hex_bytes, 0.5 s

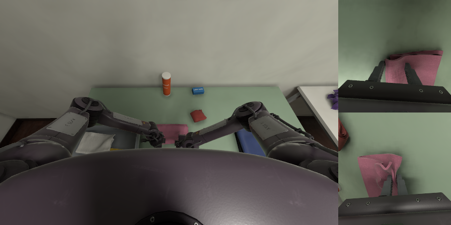R 85 824 210, 3 89 46, -6 47 -88, 11. L -68 823 200, 1 98 20, 6 -20 98, 50. Base. Head 0 62. Camera 842, 0 88 47, 100 0 0

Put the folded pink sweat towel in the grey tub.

7FA7FD8007F27F6805EDF7FA8528227527F180F9C2800800800800800
